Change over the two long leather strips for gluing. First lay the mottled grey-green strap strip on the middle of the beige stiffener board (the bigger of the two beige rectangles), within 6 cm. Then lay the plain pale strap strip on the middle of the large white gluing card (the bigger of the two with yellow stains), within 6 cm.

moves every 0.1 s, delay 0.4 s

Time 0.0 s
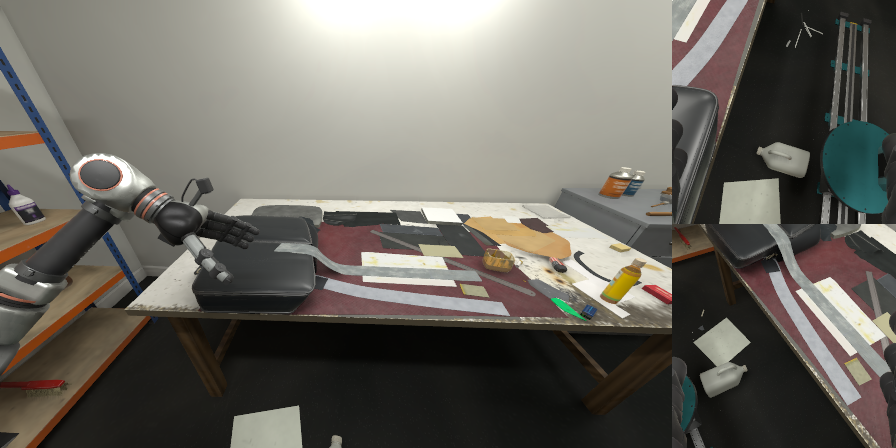C530 R618530308434553553555486582126t500425645i523574647m500574647r477574647e657569231 L449568341576565500509490401126t500576645i523426647m500426647r477426647e363583292

hold
B500497500
B500487500
B500475500
B500463500
B500453500
B500445501
B500439501
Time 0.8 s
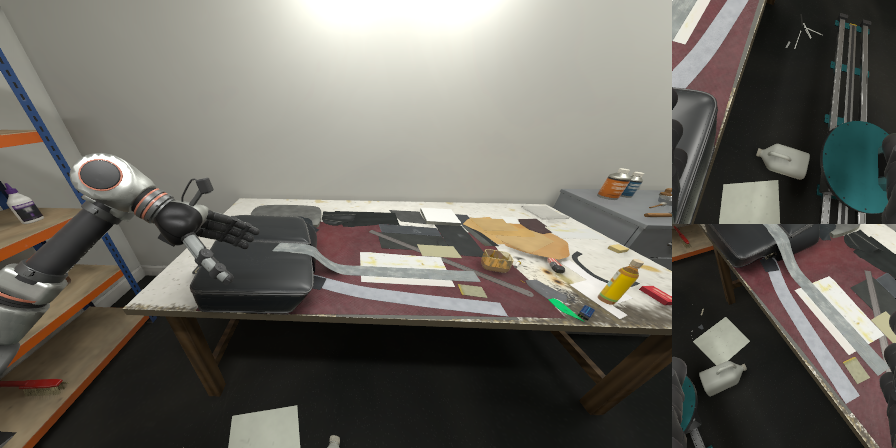C530 R618530308434553553555485582126t500425645i523574647m500574647r477574647e658569231 L450568341576565500509489401126t500576645i523426647m500426647r477426647e365583292

B500436500
B500436500
B500439501
B500444501
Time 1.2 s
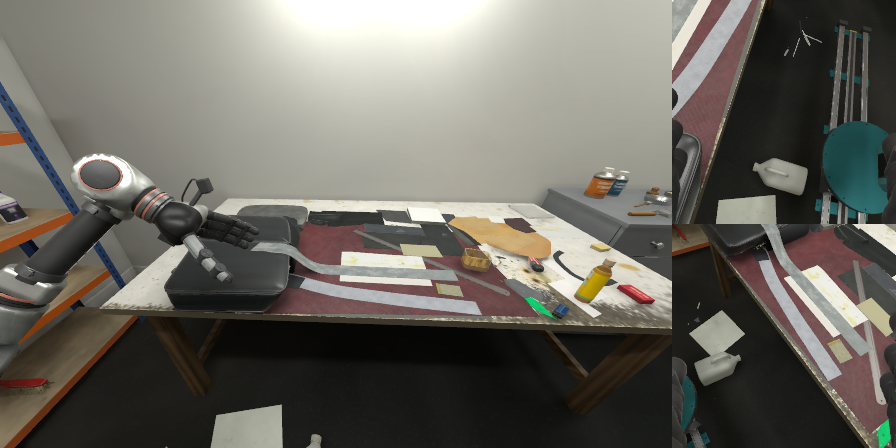C530 R618530308434553553555486582126t500425645i523574647m500574647r477574647e658569231 L449568341576565500509490401126t500576645i523426647m500426647r477426647e364583292

B500451500
B500460500
B500471500
B500483500
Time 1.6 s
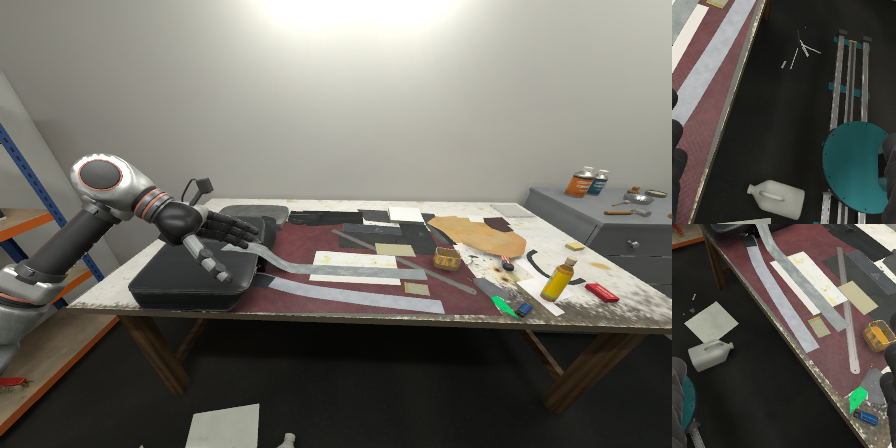C530 R618530308434553553555486582126t500425645i523574647m500574647r477574647e653569232 L449568341576565500509490401126t500576645i523426647m500426647r477426647e360583292

hold
hold
hold
hold
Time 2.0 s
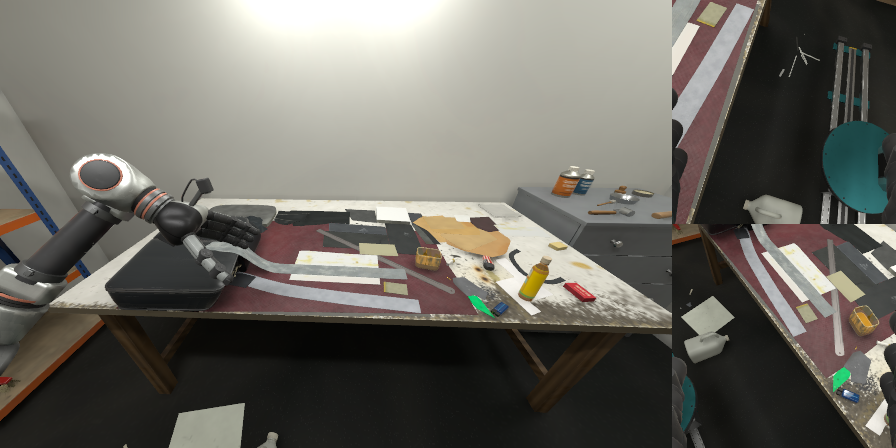C530 R618530308434553553555486582126t500425645i523574647m500574647r477574647e656569232 L449568341576565500509490401126t500576645i523426647m500426647r477426647e362583292

hold
hold
hold
hold
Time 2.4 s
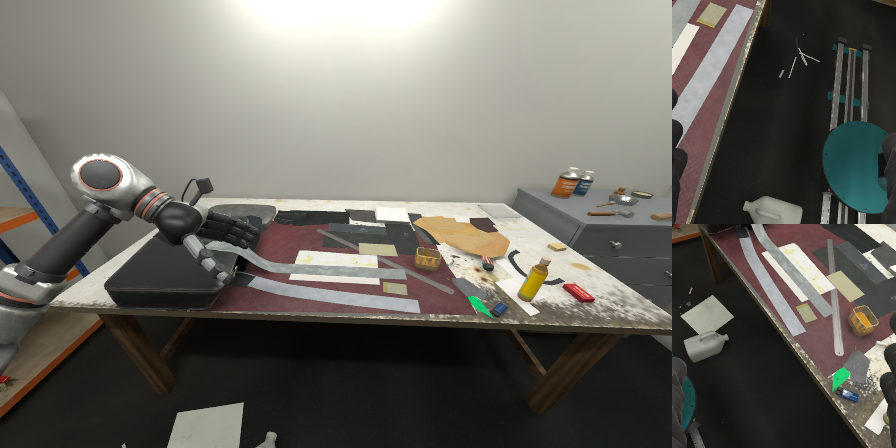C530 R618530308434553553555486582126t500425645i523574647m500574647r477574647e657569231 L449568341576565500509490401126t500576645i523426647m500426647r477426647e364583292

hold
hold
R500501500 L500501500
R500505500e500505500 L500505500e500505500
